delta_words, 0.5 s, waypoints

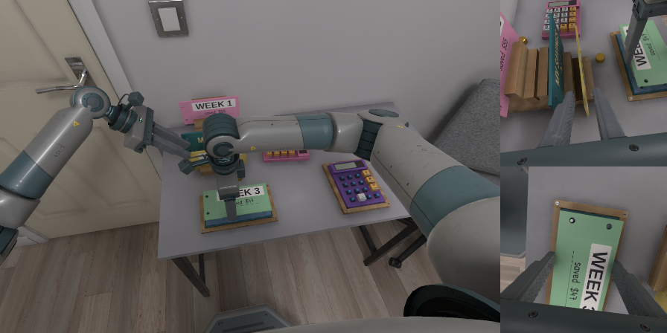R -57 605 339, 0 100 0, -18 0 98, 91. L -193 543 477, 66 74 12, 18 0 -98, 30. Base. Head -10 53. Camera 658, 0 80 60, 100 0 0

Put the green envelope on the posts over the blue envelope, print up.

R right 1 down 24 tipaway 0 close 5 L right 25 down 28 away 4 tipaway 0 B500500500
